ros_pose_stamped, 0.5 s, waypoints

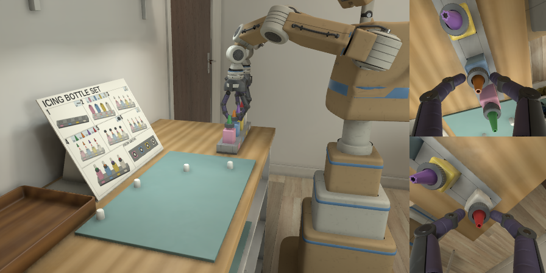R 461 -92 112, 0 0 -100, 61 -79 0, 39, tips 0 -28 146, 0 27 146. L 464 81 112, 0 0 -100, -95 31 0, 38, tips 0 28 146, 0 -27 147. Base. Camera 248 1306 425, 25 -92 -30, -96 -26 0
right_pose: {position: {x: 0.4610, y: -0.0920, z: 0.1124}, orientation: {x: 0.947, y: 0.322, z: 0.000, w: 0.000}}
right_gripper: {position: 0.0391}
right_thumb: {thumb_x: 0.0000, thumb_y: -0.0283, thumb_z: 0.1457}
right_index: {index_x: 0.0000, index_y: 0.0273, index_z: 0.1462}
left_pose: {position: {x: 0.4645, y: 0.0811, z: 0.1120}, orientation: {x: -0.587, y: 0.809, z: 0.001, w: 0.002}}
left_gripper: {position: 0.0381}
left_thumb: {thumb_x: 0.0000, thumb_y: 0.0275, thumb_z: 0.1456}
left_index: {index_x: 0.0000, index_y: -0.0272, index_z: 0.1467}
base: {forward: 0.0000, left: 0.0000, turn_left: 0.000}

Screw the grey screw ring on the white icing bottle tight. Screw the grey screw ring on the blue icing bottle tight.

right_pose: {position: {x: 0.4610, y: -0.0919, z: 0.1117}, orientation: {x: 0.993, y: 0.119, z: -0.001, w: 0.000}}
right_gripper: {position: 0.0312}
right_thumb: {thumb_x: 0.0000, thumb_y: -0.0210, thumb_z: 0.1456}
right_index: {index_x: 0.0000, index_y: 0.0274, index_z: 0.1462}
left_pose: {position: {x: 0.4646, y: 0.0817, z: 0.1114}, orientation: {x: -0.407, y: 0.913, z: 0.002, w: 0.001}}
left_gripper: {position: 0.0146}
left_thumb: {thumb_x: 0.0000, thumb_y: 0.0148, thumb_z: 0.1423}
left_index: {index_x: 0.0000, index_y: -0.0079, index_z: 0.1409}
base: {forward: 0.0000, left: -0.0001, turn_left: 0.000}
